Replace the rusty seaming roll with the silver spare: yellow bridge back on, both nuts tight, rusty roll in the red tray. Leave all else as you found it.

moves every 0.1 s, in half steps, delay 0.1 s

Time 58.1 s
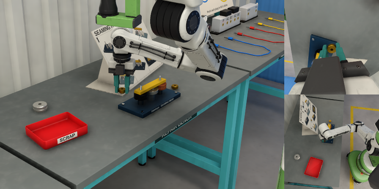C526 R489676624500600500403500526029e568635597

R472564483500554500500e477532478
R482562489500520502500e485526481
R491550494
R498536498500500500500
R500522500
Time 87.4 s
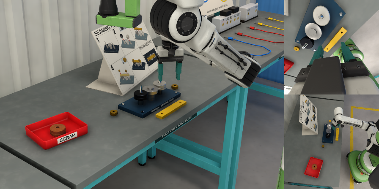C526 R536667638500600500600500507061e592631578

R510510477500610500500e510506477
R508522477500592500500e499520469
R508544473500552502500
R508558477498520502500
R506552489
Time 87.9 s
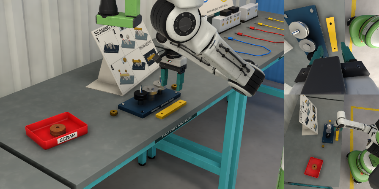C526 R539676631499600500578500437061e593637568

R501538496
R500526498
R500516500
R500508500
R500504500
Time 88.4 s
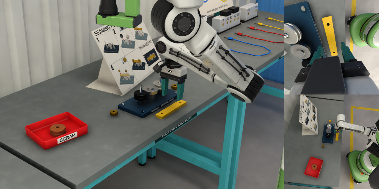C526 R539682631500600500578500437061e592639565

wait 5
R502500500
hold
hold
hold
R500510500500500500486
R500522500
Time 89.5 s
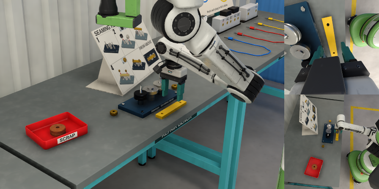C526 R539683631500600500578500437061e592639565

R500538500
R498548500
R498544500
R500534498
R502522498
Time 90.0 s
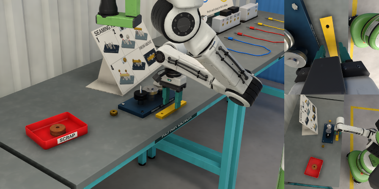C526 R539692631500600499578500437047e591642563

R500514500
hold
R500502500502500500476
R500502500
hold
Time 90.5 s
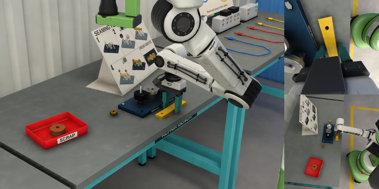C526 R539696631500600500578501437047e590643562

R498502500
hold
hold
hold
hold
R500488498e507492507
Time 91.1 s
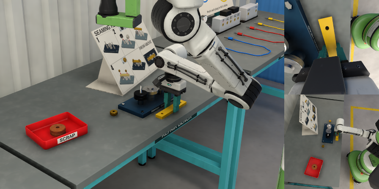C526 R539696631500600500578501437031e590643562

R500470500
R500440502
R495412503
R488394512e514460549
R474390524e518436576
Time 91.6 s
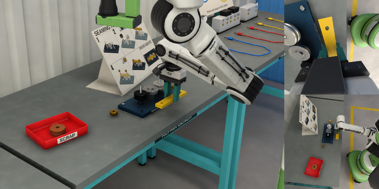C526 R538682631499600501578501437031e592640565

R451414541e495444592
R435446554e464466596
R432476556e454482582
R439492549500500500500
R453504539
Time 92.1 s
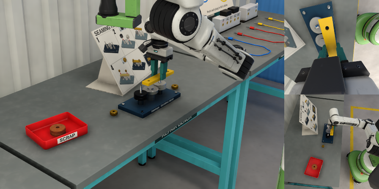C526 R524666643500600500578500437031e588629587

R467510529
R483512516
R495512505
R500510502
R500506500
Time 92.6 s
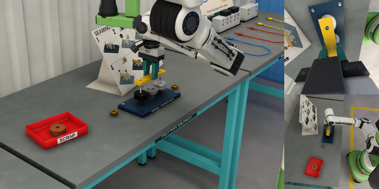C526 R518669648500600500578500437031e582628593

hold
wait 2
R502500500
R502502502
R502504502
R500508500
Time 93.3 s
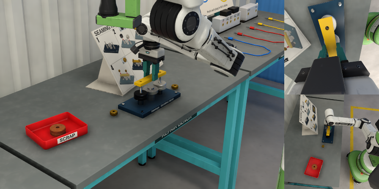C526 R518670648500600500578500437031e582629593

R500510500
R502510500
R500510500
R500510500
R500508500
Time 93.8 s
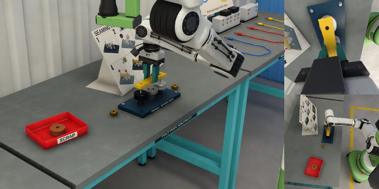C526 R518673648500600500578500437031e581630592

R500508500
R500510500
R500510500
R500508500
R500508500
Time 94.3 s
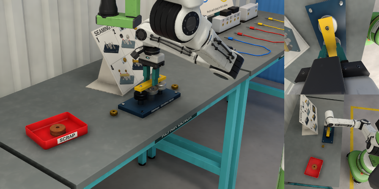C526 R518676649500600500578500437031e581631592

R500510500
R500510500
R500510500
R500508500
R500506500
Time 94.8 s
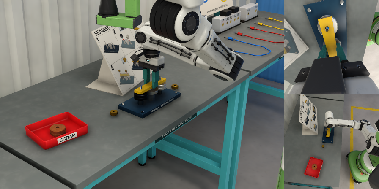C526 R518679649500600500578500437031e581632591

hold
R500498500
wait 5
R500500500500500500513
hold
hold
hold
hold
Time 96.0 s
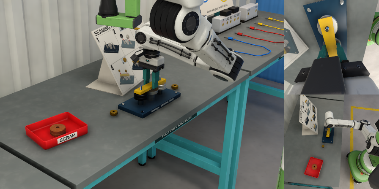C526 R518679649500600500578500437038e581632591

hold
R500494498500496500500
R500482498500486500500
R503466505500470500500
R510446514500446500500
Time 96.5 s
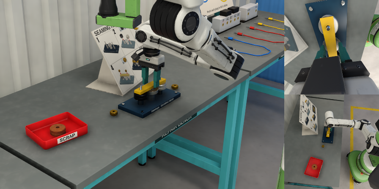C526 R518676648500600500582500443044e581631591

R524444528500426500511
R541460547500412500500
R552480565500406500500
R561492575500406500500e509456520
R564498577500410500500e495480515
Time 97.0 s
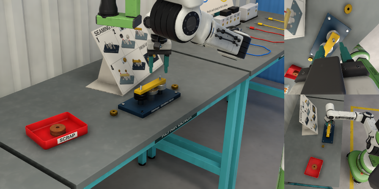C526 R528666660500600500599500513055e587615598

R564500577500410500500e488494514
R563504577502410500500e481496519
R556520568502406500500e479500519
R546540556502402498500e477504517
R531556535502412498500e473528506
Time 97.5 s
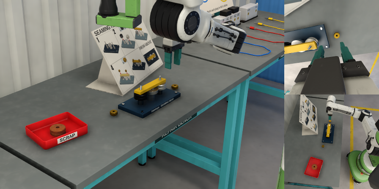C526 R544669680499600500556501583055e584612603

R514564516502426498500e466552495
R503558505500444500500e467554491
R500544500500462500500e475540492
R500528498502478498500e485528492
R498518498502486498500e487522492
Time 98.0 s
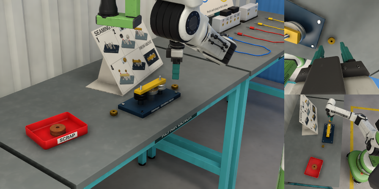C526 R547683683499600500506501600055e576621603

R498510500500490500500e488516496
R500506500e488514498
hold
hold
R500510500500500500489
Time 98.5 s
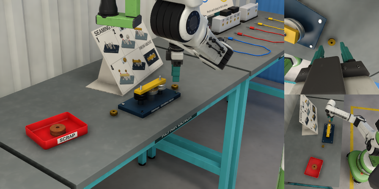C526 R546685683500600500500500600055e573626602

R500522500
R502534498
R502540498
R502536500
R500526500
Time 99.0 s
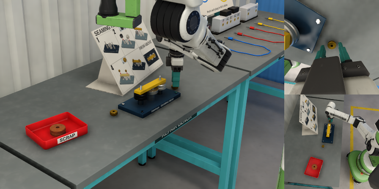C526 R547693683500600500500500600044e571628601

R500516500
R500510500
R500506500
R500504500500500500478
R500502500
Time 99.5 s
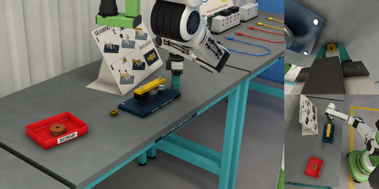C526 R547696683500600500500500600044e570628601

hold
R500500500
hold
hold
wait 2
R500488500502486500490
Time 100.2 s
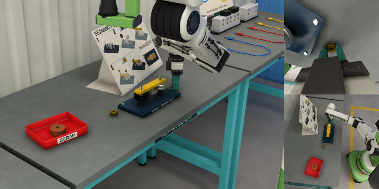C526 R547696683500600500500500600030e570628602

R500474500502470500500
R500450498500444498500e518484503
R498430498500422498500e516484503
R497422495500408500500e520478503
R495426491498402500500e518478503
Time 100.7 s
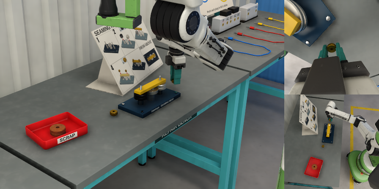C526 R547685683500600501454499589030e575624602

R490434486498398500500e520476503
R485438481500398500500e526472500
R471446467500398500500e519490493
R459456451498398500500e516502486
R449476439498400500500e519502483
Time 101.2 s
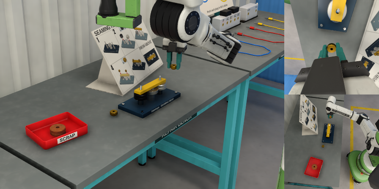C526 R541668677500600501401500516030e580621600

R447490437498402500500e521498483
R454500446498410502500e516496488
R466504458498424502500
R475508470500454500500
R479510476500480500500
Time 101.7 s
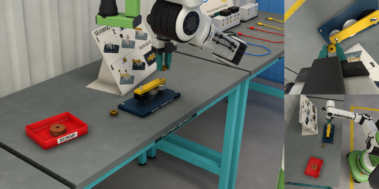C526 R531666664500600500417500444030e584620598

R486512486
R495512495
R500510498
R502506500
R500504500
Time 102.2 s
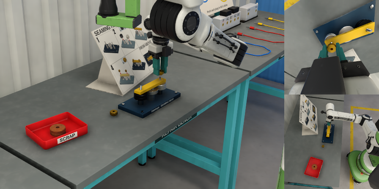C526 R528670660500600500422500437030e584621596

hold
hold
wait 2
R500500500
R500504500
R500508500
